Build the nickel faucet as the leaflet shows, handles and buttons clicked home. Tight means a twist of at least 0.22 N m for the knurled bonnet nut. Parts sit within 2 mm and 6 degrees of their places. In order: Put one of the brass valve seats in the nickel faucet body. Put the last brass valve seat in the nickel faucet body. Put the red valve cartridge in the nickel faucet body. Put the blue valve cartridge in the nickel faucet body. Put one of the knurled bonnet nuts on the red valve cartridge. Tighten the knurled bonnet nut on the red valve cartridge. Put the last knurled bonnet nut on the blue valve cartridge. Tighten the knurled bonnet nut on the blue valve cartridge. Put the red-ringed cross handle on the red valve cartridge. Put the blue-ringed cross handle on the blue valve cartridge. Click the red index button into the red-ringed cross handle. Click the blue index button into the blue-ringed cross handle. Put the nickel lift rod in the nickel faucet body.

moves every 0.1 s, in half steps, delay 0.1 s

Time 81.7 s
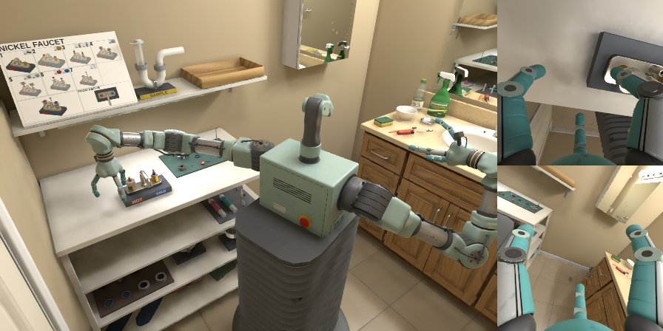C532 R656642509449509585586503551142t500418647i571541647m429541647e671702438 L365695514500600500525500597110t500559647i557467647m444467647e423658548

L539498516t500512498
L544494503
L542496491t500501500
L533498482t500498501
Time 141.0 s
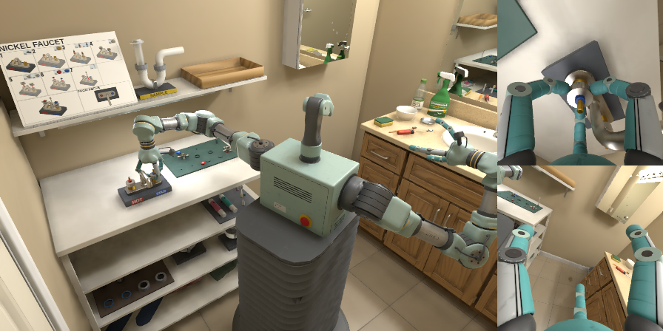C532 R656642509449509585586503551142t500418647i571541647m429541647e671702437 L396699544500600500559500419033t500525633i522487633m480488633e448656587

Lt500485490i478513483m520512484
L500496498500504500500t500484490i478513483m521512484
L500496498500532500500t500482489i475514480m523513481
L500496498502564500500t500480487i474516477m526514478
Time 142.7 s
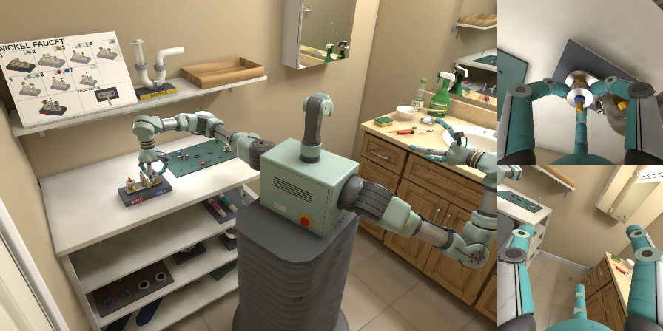C532 R656642509449509585586503551142t500418647i571541647m429541647e671702437 L396699544501600500504500400034t500525632i521485633m478490633e448657587

Lt500507500i506499499m496496500
Lt500506500
Lt500505500i502501500
Lm500499500
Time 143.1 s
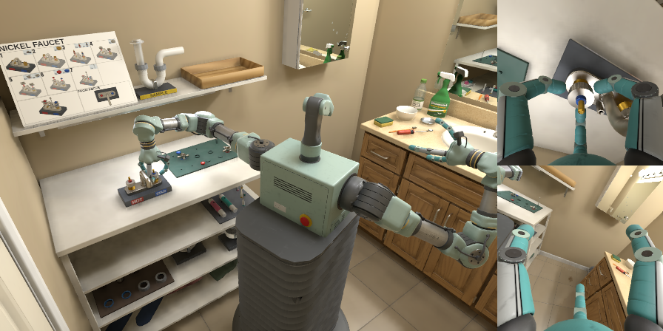C532 R656642509449509585586503551142t500418647i571541647m429541647e671702437 L396700545500600500505500400046t500531632i527484632m473486632e448657588

hold
Lt500503501
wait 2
L500496494500468500500
L500496494500436500500t500502500
L500498496502412498500t500499500
L500498498502414498500t500497500e498498498
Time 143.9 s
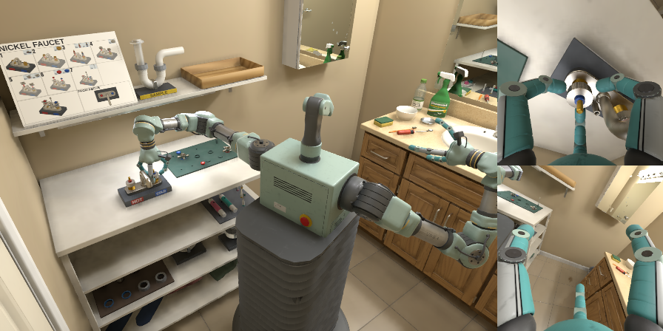C532 R656642509449509585586503551142t500418647i571541647m429541647e671702437 L396699544500600500516500401047t500534633i527485632m474485632e448657587

L500498498500440500500
L500498498500472500500t500498500
hold
hold
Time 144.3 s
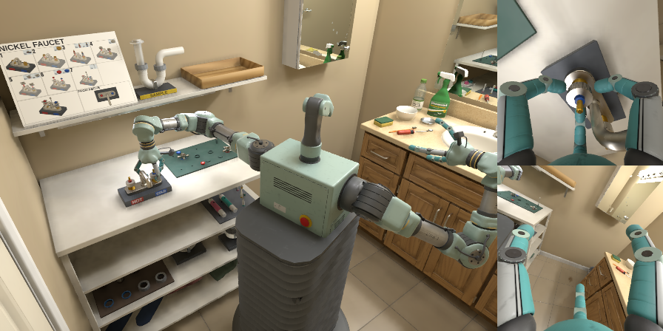C532 R656642509449509585586503551142t500418647i571541647m429541647e671702438 L396699544500600500559500419045t500531633i527485632m474485632e448656587

hold
Lt500497500i496502500m504502500
hold
Lt500496500i496502500m504502500
Lt500495500i496502500m504502500
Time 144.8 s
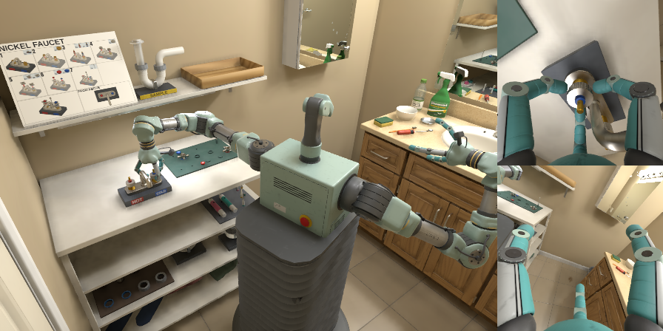C532 R656642509449509585586503551142t500418647i571541647m429541647e671702437 L396699544501600500559500419040t500528633i524486632m476486632e448656587

Lt500495500i496502500m504502500
Li500501500m504502500
Lt500501500i499501500m500501500
Lt500493495i488507493m511507493
Lt500485490i479512485m519511485
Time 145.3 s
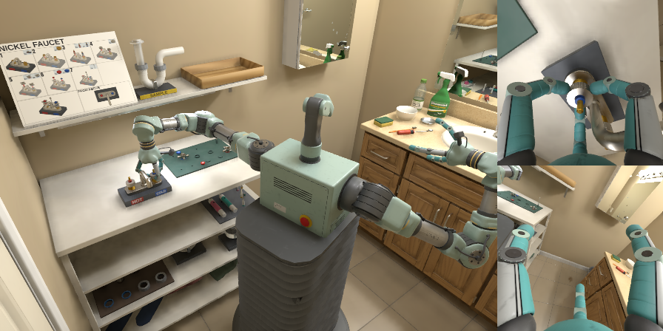C532 R656642509449509585586503551142t500418647i571541647m429541647e671702437 L396699544500600500559500419033t500525633i522487633m480488633e448656587

Lt500484490i479512484m520511484
L500496498500518500500t500485491m519511486
L500496498500548500500i480512485
L500496498500576500500t500484490i479513484m521511484
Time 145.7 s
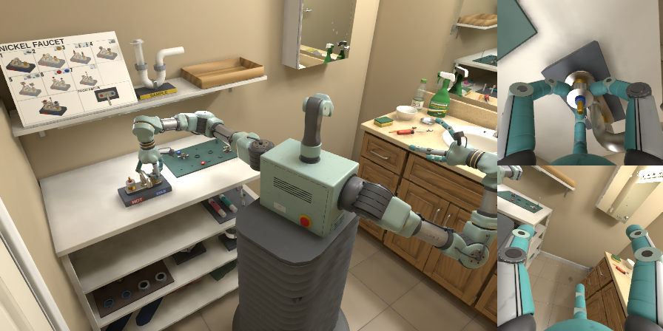C532 R656642509449509585586503551142t500418647i571541647m429541647e671702437 L396700544501600500557500418030t500524632i520488632m481489632e448656587

L498496496500590500500t500482488i478516481m525511481
L498496496500578500500t500480486i477519478m529511477
L498496496502548500500t500479485i478521476m531510475
Li478524475
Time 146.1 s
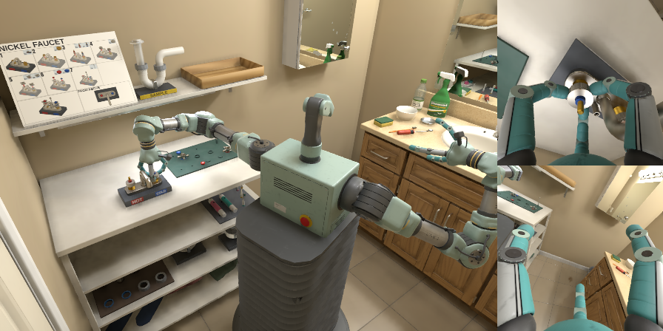C532 R656642509449509585586503551142t500418647i571541647m429541647e671702437 L396699544500600500513500401031t500524632i516483632m477494632e448657587

L498496496500506500500i479525476m532506476
Li480526476
Li480527475m533505475
hold
